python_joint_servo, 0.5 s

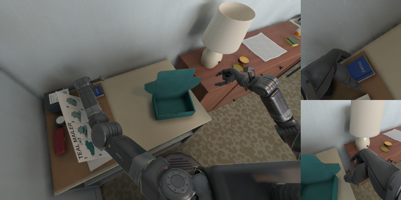R joints 44 35 -32 120 36 -82 83, 513 -114 1042, 22 60 -77, 94 -35 0, 34, tips 15 13 124, 15 80 126, 6 44 74, -10 40 66, -22 39 59. L joints 57 45 -22 33 45 -51 -3, 590 636 866, 2 1 -100, -91 -42 -2, 96, tips 15 12 123, 21 -104 125, 4 -106 125, -13 -106 122, -28 -105 102. Torso joints 315. Base. Camera 61 305 1629, 49 -6 -87, -5 -100 4
right.servo_j([0.770, 0.615, -0.559, 2.099, 0.632, -1.431, 1.446])
right.gripper.move(0.034)
right.move_thumb(0.015, 0.013, 0.124)
right.move_index(0.015, 0.080, 0.126)
right.move_middle(0.006, 0.044, 0.074)
right.move_ring(-0.010, 0.040, 0.066)
right.move_little(-0.022, 0.039, 0.059)
left.servo_j([0.990, 0.791, -0.377, 0.569, 0.778, -0.894, -0.050])
left.gripper.move(0.096)
left.move_thumb(0.015, 0.012, 0.123)
left.move_index(0.021, -0.104, 0.125)
left.move_middle(0.004, -0.106, 0.125)
left.move_ring(-0.013, -0.106, 0.122)
left.move_little(-0.028, -0.105, 0.102)
torso.move(0.315)
base.move(0.000, 0.000, 0.000)

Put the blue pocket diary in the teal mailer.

right.servo_j([0.770, 0.615, -0.559, 2.100, 0.632, -1.431, 1.447])
right.move_thumb(0.014, 0.013, 0.124)
right.move_index(0.015, 0.080, 0.125)
right.move_ring(-0.010, 0.040, 0.065)
right.move_little(-0.021, 0.039, 0.059)
left.servo_j([1.022, 0.728, -0.362, 0.366, 0.806, -0.765, -0.175])
left.move_index(0.021, -0.106, 0.124)
left.move_middle(0.004, -0.107, 0.125)
left.move_ring(-0.013, -0.107, 0.122)
